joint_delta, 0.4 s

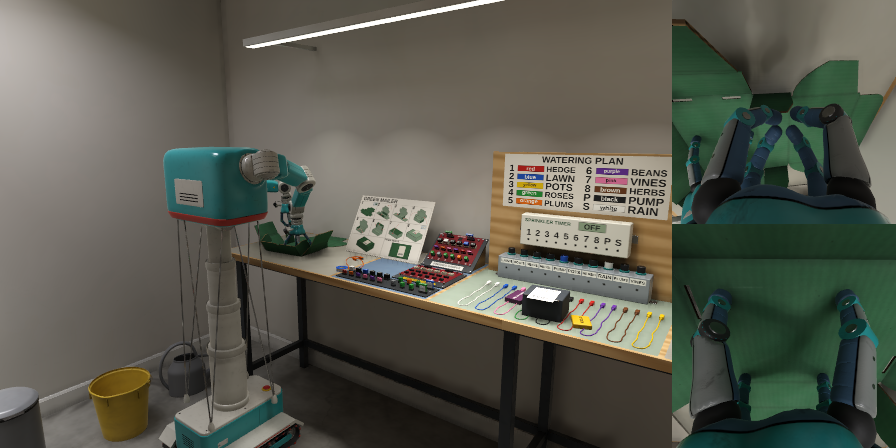R joints 81 2 -113 48 106 -54 10, 473 0 862, 0 0 -100, 65 76 0, 126, tips 0 -73 123, 73 0 123, 0 73 123, -73 0 123. L joints 62 24 -58 62 -122 81 95, 572 150 951, 14 0 -99, 64 76 9, 17, tips 0 18 121, 12 0 120, 0 -12 120, -12 0 120. Torso joints 590. Base. Camera -1204 -1672 1454, 75 63 -20, 64 -77 -2

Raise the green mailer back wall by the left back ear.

R480485493472496506488491t500506502i489500504m500497501r506500503 L502494500484502496492512t500504502i509500504m500491504r490500504 B500500500
